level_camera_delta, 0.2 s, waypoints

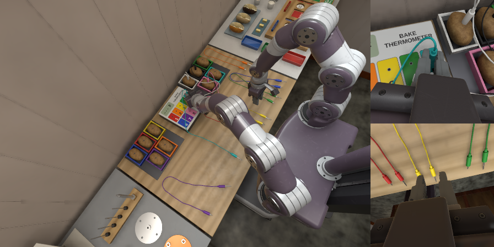R 262 902 488, 17 98 -13, 62 0 78, 26. L -97 949 571, -41 63 66, 85 1 52, 12. Base. Camera 1017, -11 92 38, 99 12 0

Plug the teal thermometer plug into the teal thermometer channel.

R500500500 L501499500500500500514 B500500500
